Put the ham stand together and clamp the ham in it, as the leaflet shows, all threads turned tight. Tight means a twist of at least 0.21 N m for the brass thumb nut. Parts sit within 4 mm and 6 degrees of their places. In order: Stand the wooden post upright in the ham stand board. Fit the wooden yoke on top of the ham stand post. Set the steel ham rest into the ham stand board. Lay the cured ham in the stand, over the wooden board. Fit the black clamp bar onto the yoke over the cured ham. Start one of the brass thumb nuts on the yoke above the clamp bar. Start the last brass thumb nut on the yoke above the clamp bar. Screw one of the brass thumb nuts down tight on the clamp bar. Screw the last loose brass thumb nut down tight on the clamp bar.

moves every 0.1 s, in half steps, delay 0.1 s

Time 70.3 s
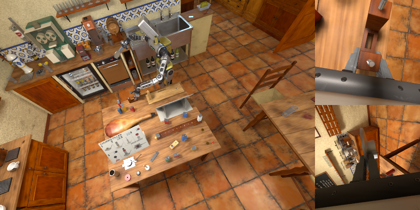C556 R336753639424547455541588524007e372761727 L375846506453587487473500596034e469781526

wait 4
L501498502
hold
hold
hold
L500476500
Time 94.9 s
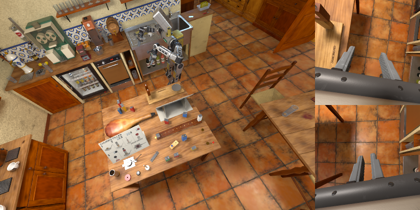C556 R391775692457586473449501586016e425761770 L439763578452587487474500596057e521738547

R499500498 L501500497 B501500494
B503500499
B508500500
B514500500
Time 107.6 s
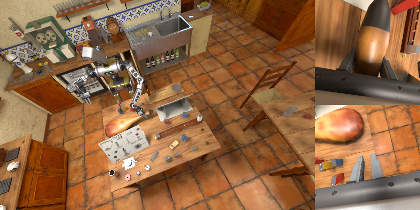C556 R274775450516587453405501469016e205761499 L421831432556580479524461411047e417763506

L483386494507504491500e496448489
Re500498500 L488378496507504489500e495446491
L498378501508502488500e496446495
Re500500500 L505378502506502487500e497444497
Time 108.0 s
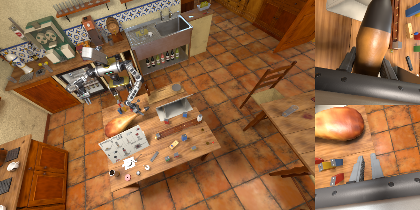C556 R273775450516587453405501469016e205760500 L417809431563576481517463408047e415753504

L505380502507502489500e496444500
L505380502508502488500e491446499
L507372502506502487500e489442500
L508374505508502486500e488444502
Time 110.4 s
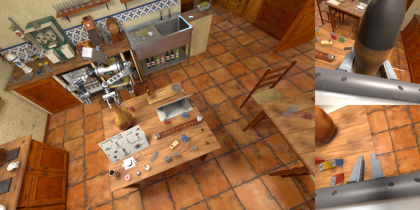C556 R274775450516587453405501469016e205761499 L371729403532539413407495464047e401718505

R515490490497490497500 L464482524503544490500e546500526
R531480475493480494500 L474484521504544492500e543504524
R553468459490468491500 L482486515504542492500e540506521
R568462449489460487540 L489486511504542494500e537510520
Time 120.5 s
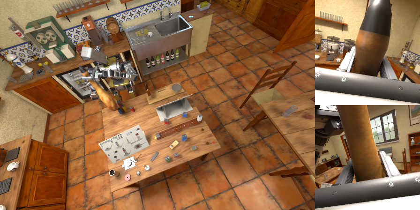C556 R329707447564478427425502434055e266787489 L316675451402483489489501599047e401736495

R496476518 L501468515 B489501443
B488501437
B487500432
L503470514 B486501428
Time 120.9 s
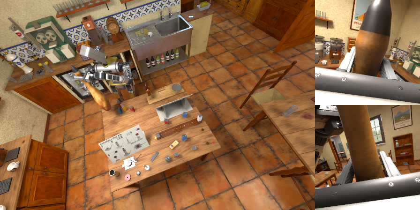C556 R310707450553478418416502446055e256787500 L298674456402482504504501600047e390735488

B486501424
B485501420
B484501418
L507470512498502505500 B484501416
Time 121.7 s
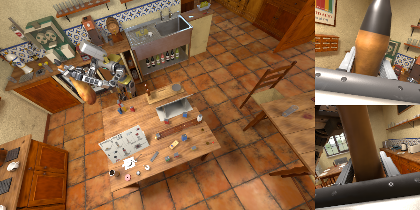C556 R254707481506478403400501493055e231786554 L247674492416481552552501585047e340736476

L511472511 B485501420
B485501424
B486501428
B488501433
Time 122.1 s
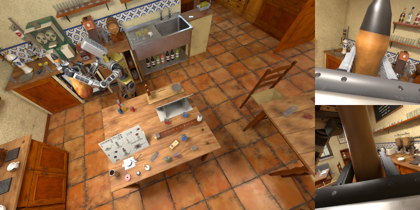C556 R236707505483478404401501517055e230786580 L231674517431481570571501571047e318736479

B489501438
L512474504 B489500443
B490500450
R515480507 B492500457
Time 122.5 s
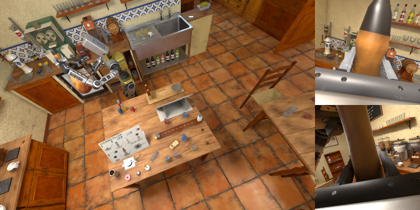C556 R225707525466478408406501534055e233786599 L223674538444481581582501557047e302736484

R517482504 L514474503 B494500465
B495500473
L513476501 B496500481
R516480503 B498500489
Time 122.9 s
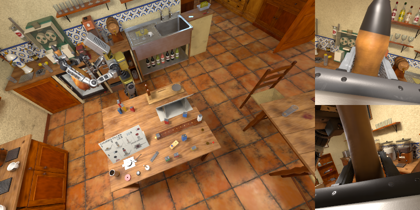C556 R221707536458478412410502543055e235787609 L220674549452481586587500548047e295736488

R516480503 L515474501500498504500 B499500496
B496500499
B492500499
B487500497
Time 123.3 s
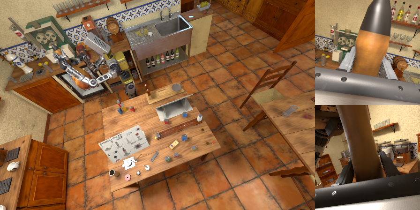C556 R221707537457478412410502544055e236786609 L220674551453481586588500548047e295736488

B481500496
L513474506 B476500496
B472500495
L515474505500500504500 B468501494
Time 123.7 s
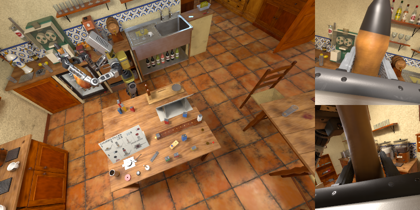C556 R227707542456478413410502544055e243786614 L226674555454481587588501547047e300736492

B463501493
B459500492
B455500491
L513474506 B451500491
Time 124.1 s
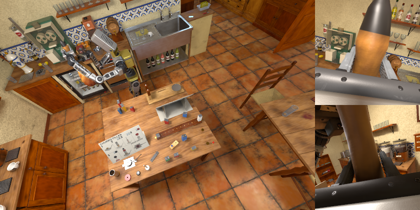C556 R240707550455478414411502546055e257786622 L239674564456481588589501545047e312736499

R515482507 B447501490
B444501490
B440501489
B437500488
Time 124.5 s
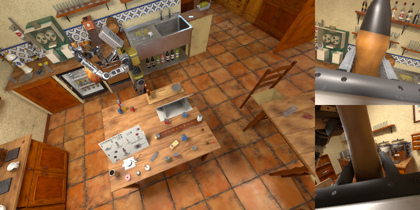C556 R262707564452478415413502549055e284786637 L261674578459481589591501542047e334736512

B435500487
B433501487
B430501487
B428501487
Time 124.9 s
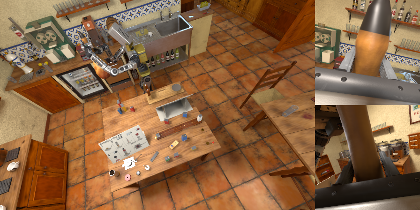C556 R286707580448478417415502553055e311786651 L286674593462481591592501539047e357736525

B426501487
B425501486
B424501486
B424501486
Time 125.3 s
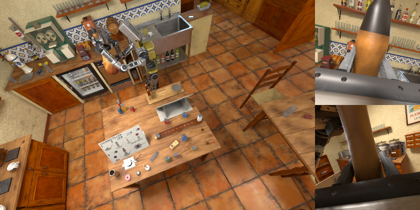C556 R314707595445478419417502556055e343786666 L315674608466481592594501535047e383736538

B424501486
B424501485
B424501485
B424501486
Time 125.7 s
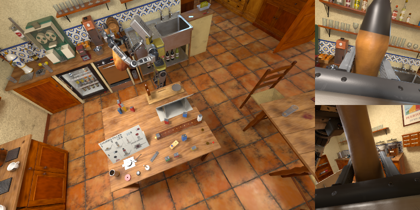C556 R343707610442478422420502559055e375786679 L344674623470481593595500531047e409736550

B425501486
B427501486
B429501487
B430501487
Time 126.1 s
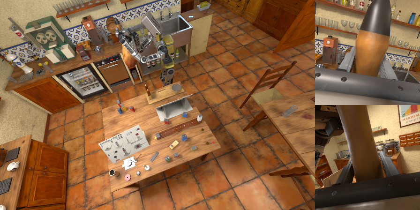C556 R373707623438478424422502563055e407786691 L374674636474481595596500527047e436736560

B432501487
B435500488
B438500489
B441501489
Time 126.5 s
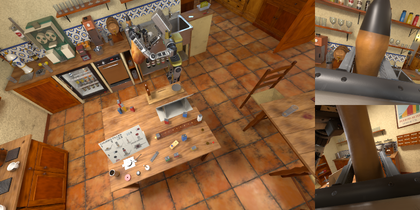C556 R400707634436478427424502565055e435786700 L402674647477481596597500523047e460736568

B444501489
B448500490
B452500491
B456500492
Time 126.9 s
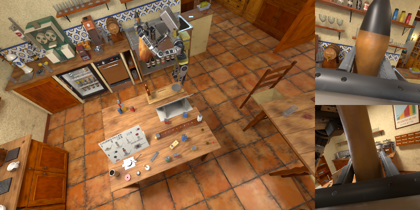C556 R419706641434477429426502568055e453786706 L422673654480481596598500521047e475736573

B459501492
B464501493
B468500494
B473500495
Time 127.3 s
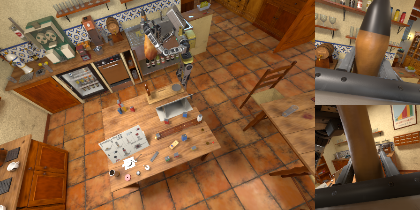C556 R436706647432477430428502569055e472786710 L439673660482481597598500518047e490736577

B478500496
B483500497
B487500498
B492500499
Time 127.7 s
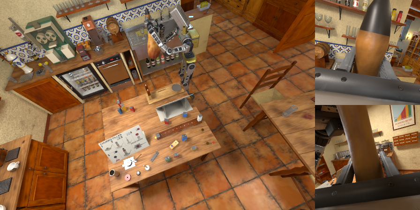C556 R446706650431477431429502570055e483786713 L449673663483481597599500517047e500735580

hold
hold
hold
hold
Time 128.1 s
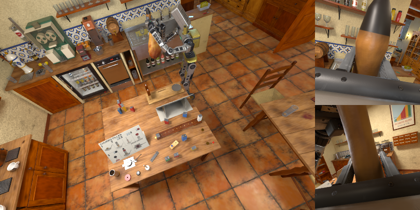C556 R447706650431477431429502570055e484786713 L450673663483481597599500517047e500735580

hold
hold
hold
hold
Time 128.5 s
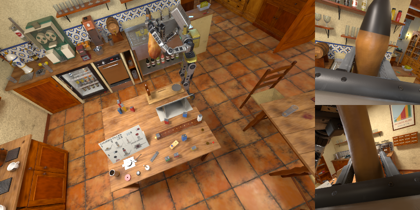C556 R448706650431477431429502570055e484786713 L450673663483481597599500517047e501735580

R507490502500500500500 L510492503500500500500
B501500505
R507488502 B501500513
B502500523
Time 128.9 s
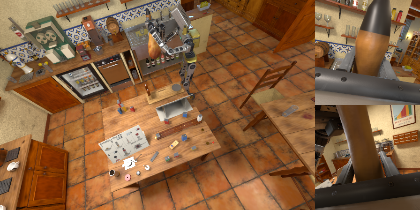C556 R447707649432478430428502570055e484787713 L450674662482481597598500518047e501736580

R511482496 L513484500 B503500531
B504500539
L510484498 B505500547
B505500554
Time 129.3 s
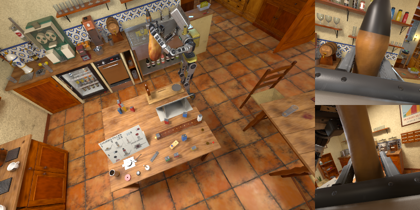C556 R449707635440478423421503561055e478787702 L450674648471482594596500529047e511736572

R510482498 B506501561
B506501567
B507500572
B507500576
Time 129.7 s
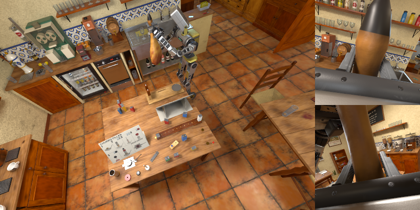C556 R456707611456478413410502544054e471786683 L455674624453482587588500547047e529736561

B508501579
B508501582
B508501583
R510484505 B508500584
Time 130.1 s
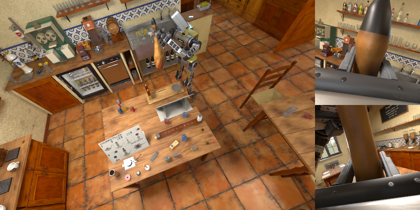C556 R471707584479478405402503521054e468786658 L466674597434482573574500567047e553736554

B508500583
B507501582
B507501579
B507501576
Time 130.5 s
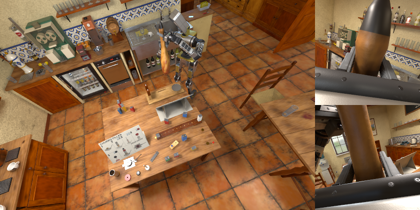C556 R492707563502478402400503497054e472786633 L484674574418482555556500583047e579736553

B507500571
B507500566
B506500560
R502484510 B505500554
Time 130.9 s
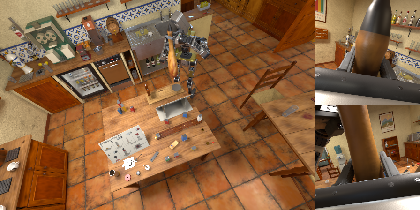C556 R512707549521478405403503477054e478786614 L502674558409482537538500592047e600736557

L504484511499500503500 B504500547
B504500539
R500484511 B503500530
B502500522
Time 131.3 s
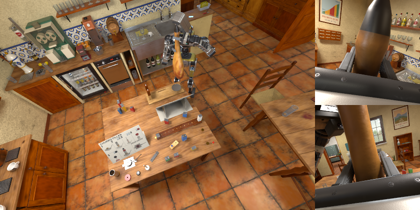C556 R526707542533478408406503466054e484786603 L515674551405482526527500596047e612736561

R498484511 B501500513
L500482513 B502500505
B511500502
R499484509 B522500504
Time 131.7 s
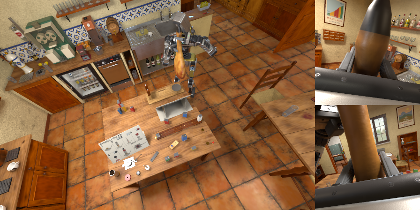C556 R528707541535478409407502464054e485786599 L517674549405481524524499597047e613736561

B527501505
B520501504
hold
hold
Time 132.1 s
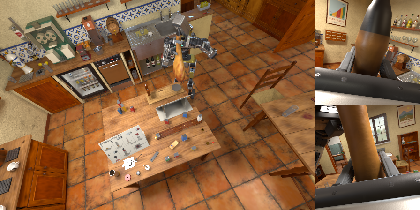C556 R526708530536479409407502463054e483786591 L516675538405482524524501597047e612736553

hold
hold
hold
hold
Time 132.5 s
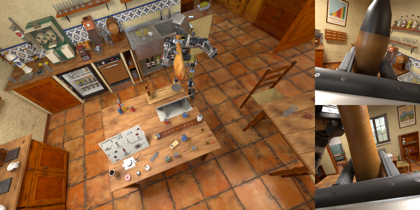C556 R527707533536478409407503462054e484786591 L516674540404482523523498597048e613736554

hold
hold
hold
hold
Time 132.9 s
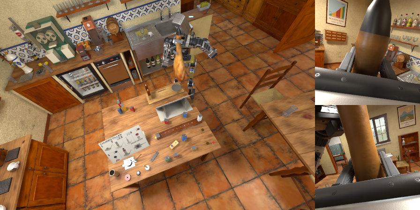C556 R527707532536478409407502462054e483786591 L516675540404482523524500597047e612736554

R492510507499500498500 L488512509499500498500
R480532503500500496500 L472536506500500494500
R470556499501500491500 L458560501501502491500
R470562500500500489500 L458562501501500491500
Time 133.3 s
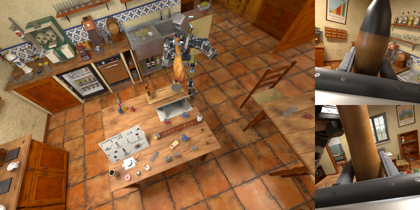C556 R523715532536478409408506462053e481794597 L511684539404486523524498597048e611740553

R481568505 L470566507500502494500
R495564508499500496500 L486560507501500497500
R503554509 L495550508
R510540509 L499534509
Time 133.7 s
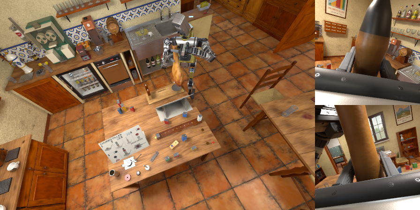C556 R519731531534478409407509464053e480807609 L507701539404489524524497597048e612750552

R512514508 L500510511
hold
R511484511
hold
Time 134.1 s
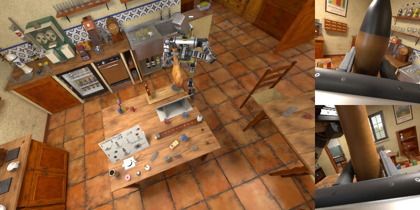C556 R519735531534478408407510464053e480810612 L507704539404489524524498597048e613752552

R508486510 L500480511
R508496510497498499500 L497490510500498500500
R508506510499498498500 L497500510
R508510510 L497504510
